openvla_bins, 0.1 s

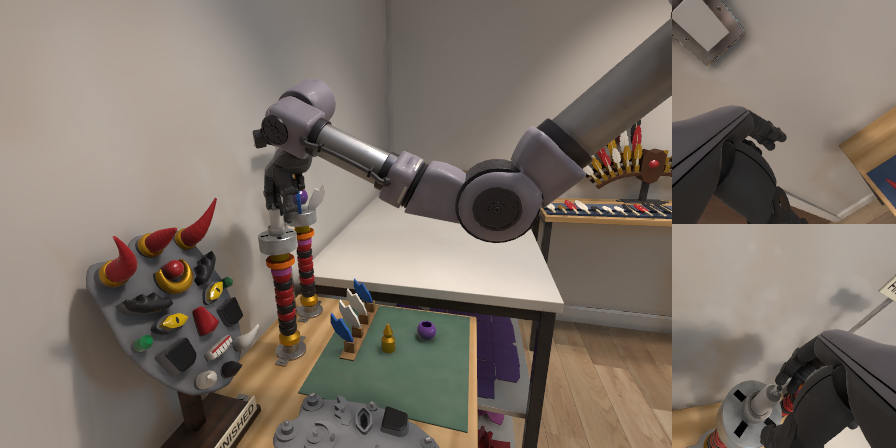R -108 -23 706, 1 96 28, -50 -24 83, 44, tips 14 16 125, 23 75 126, 5 74 125, -12 41 60, -27 39 54. L -308 243 23, 6 95 30, 94 5 -35, 96, tips 15 12 123, 26 -105 124, 5 -106 125, -16 -106 122, -40 -102 103. Base. Camera 500, -6 -95 -30

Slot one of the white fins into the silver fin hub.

140 116 129 128 128 128 121 128 128 128 128 128 128 128 128 128 128 128 129 128 128 129 128 128 128 128 128 128 255 128 128 128 128 128 128 128 128 128 128 128 128 128 128 128 128 128 128
